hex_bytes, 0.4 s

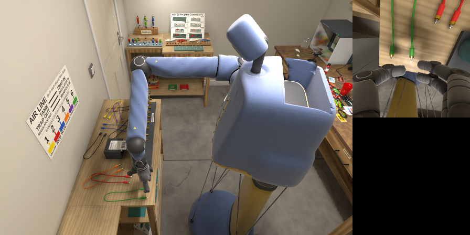R -170 1172 678, 6 100 1, -16 0 99, 24, tips 0 -24 158, 15 22 160, -15 23 160. Base. Camera 2076, 0 69 73, 100 0 0

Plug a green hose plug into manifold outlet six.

84880182B8047F4800D7F800800800800800800800800800800800800
